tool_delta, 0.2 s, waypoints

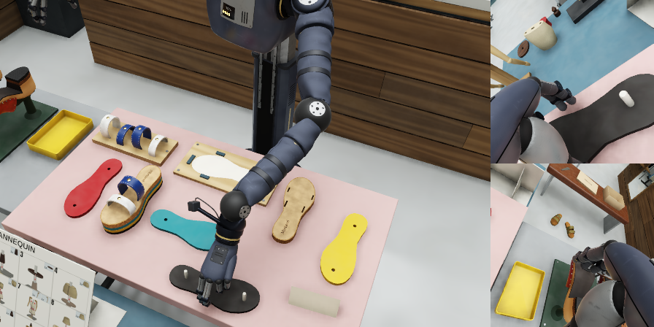R -541 715 1280, 0 100 0, -60 0 -80, 96, tips 15 -12 123, 21 106 124, 4 106 125, -13 107 122, -28 104 102. L -72 1073 604, -1 100 -1, 38 2 92, 80, tips 15 1 125, 24 -95 126, 6 -94 125, -10 -40 67, -22 -39 60. Base. Camera 1919, 1 73 69, 100 -1 0

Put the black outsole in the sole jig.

L500500506500500500501t500500500i500501500m500500500r500500500l501500500 B500500500
